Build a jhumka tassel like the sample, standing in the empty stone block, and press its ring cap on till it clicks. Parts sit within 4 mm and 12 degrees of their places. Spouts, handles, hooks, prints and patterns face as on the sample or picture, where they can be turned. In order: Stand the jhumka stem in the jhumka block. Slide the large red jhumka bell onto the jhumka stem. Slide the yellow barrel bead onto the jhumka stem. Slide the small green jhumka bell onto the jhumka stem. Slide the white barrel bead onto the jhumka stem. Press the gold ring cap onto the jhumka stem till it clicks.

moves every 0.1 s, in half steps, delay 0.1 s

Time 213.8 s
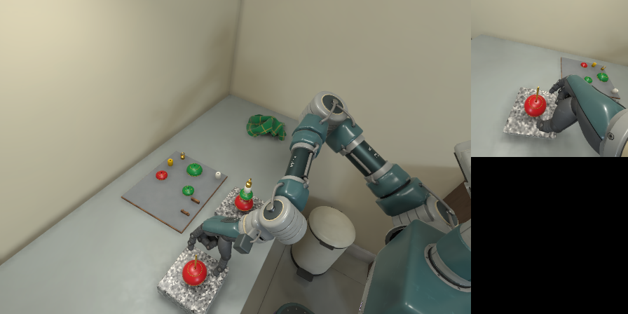C542 R505637316472591469425500567046t515505624i515589626m506543574r490540566l479539559e576577388

R496486580500520500500
R475498592500528500500
R466502593500530500500e523510518
R464502592501530502500e519506514
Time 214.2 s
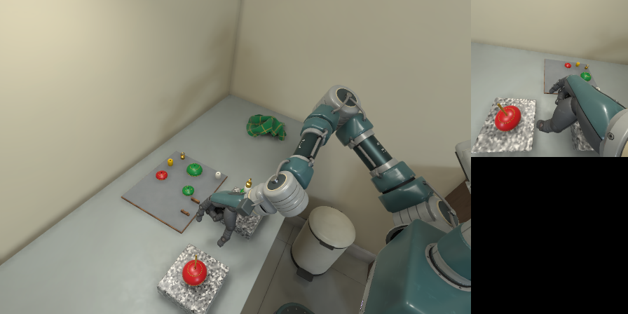C542 R503635335468591473436500577046t515505624i515589626m506543574r490540566l479539559e584577394

R464502592501532502500e514508511
R464502592501532502500e508510509
R464502592501532502500e503512507
R464502592501532502500e500512504
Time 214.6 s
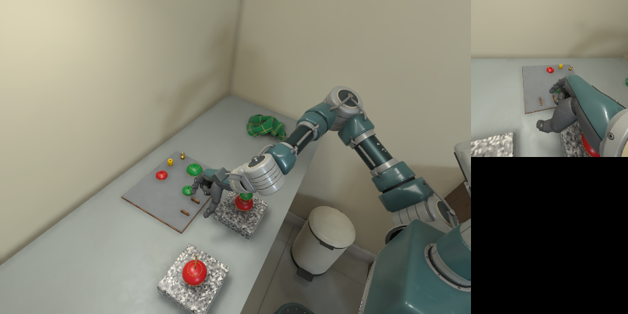C542 R495636355462590481456500590046t515505624i515589626m506543574r490540566l479539559e586579396

R464502592501532502500e496510502
R465502589501532502500e491512500
R465502589501530502500e486516497
R463502590501530502500e482516495
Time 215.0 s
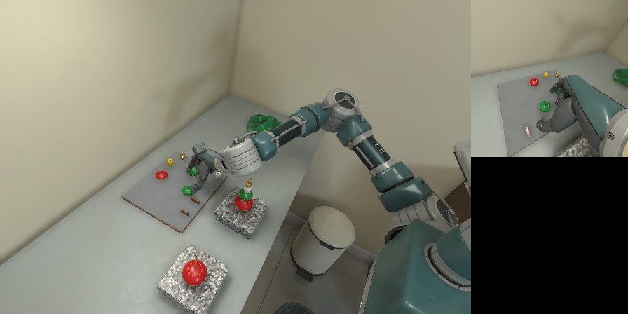C542 R487636376457590490478500597046t515505624i515589626m506543574r490540566l479539559e584582396

R464502592501532502500e478514490
R463504590501532502500e472516486
R463506586501530502500e466520482
R463516571501524502500e463526481
